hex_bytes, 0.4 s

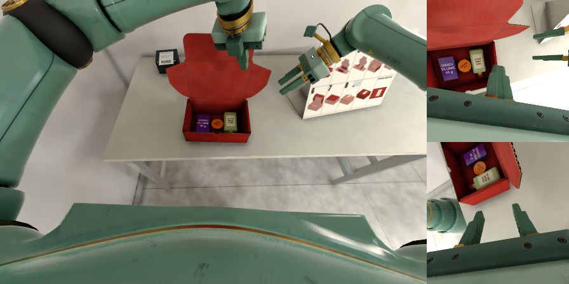R 246 345 413, -59 81 1, 19 13 97, 50. L 88 251 391, 32 92 24, 90 -22 -36, 0. Base. Camera 536, 0 88 48, 100 0 0

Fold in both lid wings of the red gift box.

907A6C85D8AD86B6978ABBC38B16E081795B42BFFF800800800
